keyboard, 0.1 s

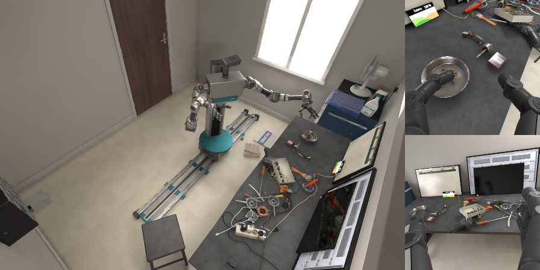R 215 1092 1310, 86 7 -51, -52 5 -86, 126, tips 0 -75 145, 23 74 147, 0 74 147, -23 74 147. L 1041 1338 1577, -14 48 -87, -99 -6 13, 61, tips 0 46 145, 23 -100 131, 0 -33 146, -23 -100 131. Base. Camera 1539, 3 72 70, 100 -4 0

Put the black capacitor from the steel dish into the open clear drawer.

L> d18 f14 w1 i1 q2 l1 z7
